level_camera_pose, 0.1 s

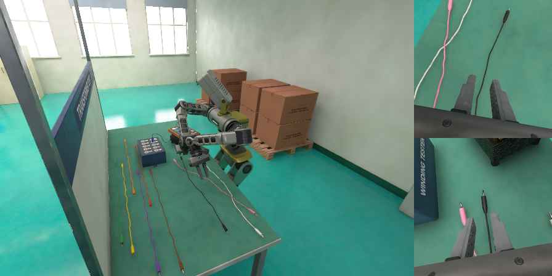R -164 770 1264, -21 77 60, 93 -4 37, 24. L -3 713 925, 34 84 -42, -83 6 -55, 24. Base. Camera 858, 1 46 89, 100 -2 0
R459693566479577560593496537024 L499678481534584458417506445024 B500500500

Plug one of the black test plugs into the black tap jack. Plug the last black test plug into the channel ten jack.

R459700566475572565593499536024 L504686467539577449417504444024
